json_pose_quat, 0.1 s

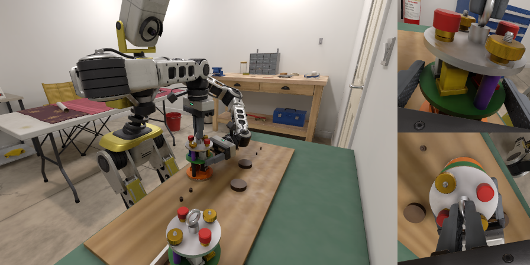R 344 -50 170, 0 0 -100, -93 36 0, 6. L 346 -47 85, -38 -92 -9, -93 38 0, 94. Base. Camera 704 -578 424, -52 77 -36, 83 55 -2
{"right": {"position": [0.344, -0.050, 0.170], "rotation": [0.002, 0.565, -0.825, -0.001], "gripper": 0.006}, "left": {"position": [0.346, -0.047, 0.085], "rotation": [0.562, 0.412, -0.612, 0.375], "gripper": 0.094}, "base": [0.000, 0.000, 0.000]}

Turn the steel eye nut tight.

{"right": {"rotation": [-0.001, 0.384, -0.923, 0.000], "gripper": 0.000}, "left": {"position": [0.346, -0.047, 0.086], "rotation": [0.561, 0.410, -0.613, 0.376], "gripper": 0.084}}
